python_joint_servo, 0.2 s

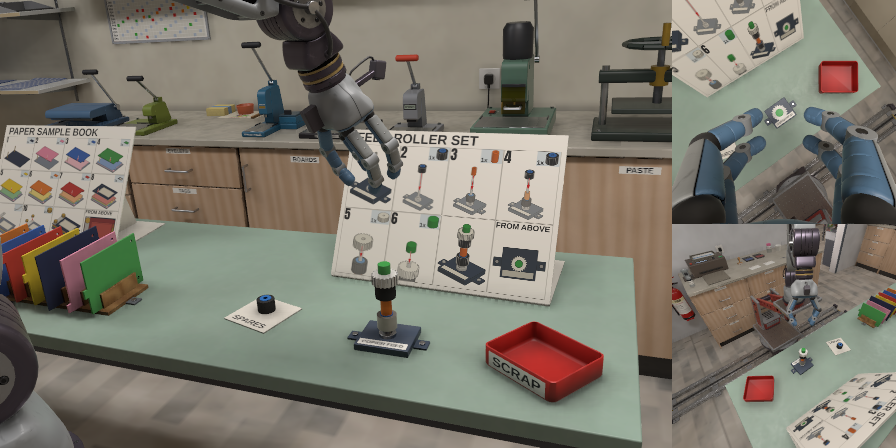R joints 34 5 107 -2 46 91, 737 -305 292, 31 -23 -92, -56 -83 2, 45, tips 18 -31 147, 18 30 146, -18 30 146, -18 -30 146. Torso joints 378. Camera -91 -617 552, 85 38 -35, 38 -92 -8
arm.servo_j([0.594, 0.090, 1.864, -0.027, 0.795, 1.582])
arm.gripper.move(0.045)
arm.move_thumb(0.018, -0.031, 0.147)
arm.move_index(0.018, 0.030, 0.146)
arm.move_middle(-0.018, 0.030, 0.146)
arm.move_ring(-0.018, -0.030, 0.146)
torso.move(0.378)

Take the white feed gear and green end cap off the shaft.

arm.servo_j([0.583, 0.107, 1.835, 0.001, 0.829, 1.572])
arm.move_index(0.018, 0.031, 0.146)
arm.move_middle(-0.018, 0.031, 0.146)
arm.move_ring(-0.018, -0.031, 0.146)
